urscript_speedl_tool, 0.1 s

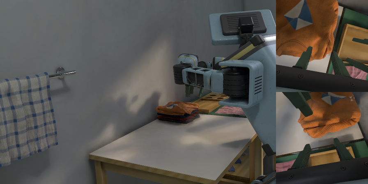R 337 414 1987, -37 76 -54, -83 0 56, 60. L 288 380 1889, -6 98 21, 56 -14 81, 50. Base. Camera 1280, -1 18 98, 100 7 0

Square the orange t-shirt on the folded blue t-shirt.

speedl(in_tool([0.000, 0.000, 0.000, 0.00, 0.00, 0.00]), a=5) # right
rq_move(117) # right
speedl(in_tool([0.004, 0.007, 0.007, 0.00, 0.00, 0.00]), a=5) # left
rq_move(139) # left
set_base([0.000, 0.000, 0.00])
